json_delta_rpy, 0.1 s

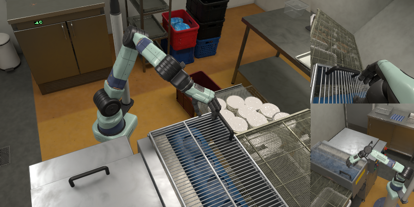R 118 536 1234, 18 28 -94, -21 95 24, 36, tips 15 21 124, 21 72 125, 4 72 125, -12 73 122, -27 75 110. Camera 814 624 2005, -63 -27 -73, -39 92 -1

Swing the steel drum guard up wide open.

{"arm": {"position": {"x": -6.5, "y": 13.8, "z": -6.7}, "rotation": {"roll": 0.1, "pitch": -0.8, "yaw": 4.3}}}
